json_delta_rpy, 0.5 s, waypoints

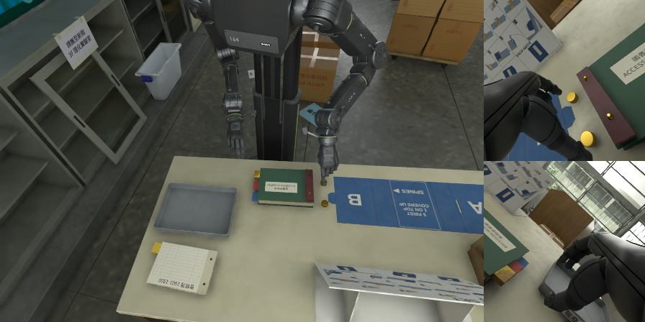R 321 28 899, 44 24 -87, 76 42 50, 46, tips 13 10 105, 20 69 105, 5 69 105, -8 34 56, -18 33 50. L 270 334 867, 0 0 -100, -91 -42 0, 61, tips 12 10 103, 13 -89 104, 5 -37 65, -9 -34 55, -18 -33 50. Base. Camera 946 424 1720, -55 -35 -76, -45 89 -8

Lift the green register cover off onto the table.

{"right": {"position": {"x": 0.0, "y": 0.1, "z": -0.1}, "grip": 0.58, "thumb": {"thumb_x": -0.1, "thumb_y": 0.1, "thumb_z": 0.0}, "index": {"index_x": 0.0, "index_y": 0.1, "index_z": 0.0}, "middle": {"middle_x": -0.5, "middle_y": -0.3, "middle_z": 0.0}, "ring": {"ring_x": 0.0, "ring_y": 0.0, "ring_z": 0.1}, "little": {"little_x": 0.6, "little_y": -0.1, "little_z": -0.8}}, "left": {"position": {"x": 4.5, "y": -3.7, "z": -0.4}, "rotation": {"roll": 3.4, "pitch": -1.0, "yaw": -9.7}, "grip": 0.39, "thumb": {"thumb_x": -0.1, "thumb_y": -13.3, "thumb_z": -4.8}, "index": {"index_x": -0.2, "index_y": 18.3, "index_z": -10.4}, "middle": {"middle_x": -0.1, "middle_y": -0.1, "middle_z": -1.8}, "ring": {"ring_x": -0.1, "ring_y": 0.0, "ring_z": 0.0}, "little": {"little_x": 0.2, "little_y": 0.0, "little_z": 0.2}}, "base": {"forward": 0.0, "left": -0.1, "turn_left": 0.0}}
